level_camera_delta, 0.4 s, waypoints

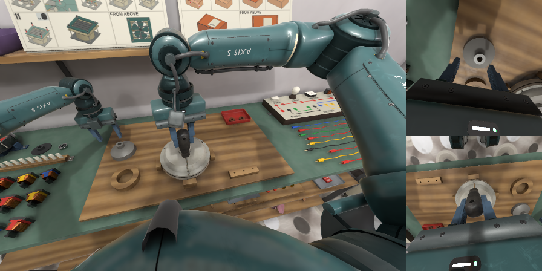R -54 268 255, 0 100 -1, -93 -1 -36, 31. L -388 397 399, 0 100 1, 95 0 30, 64. Base. Camera 517, 0 70 71, 100 0 0

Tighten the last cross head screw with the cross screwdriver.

R501500501500394500491 L500500500
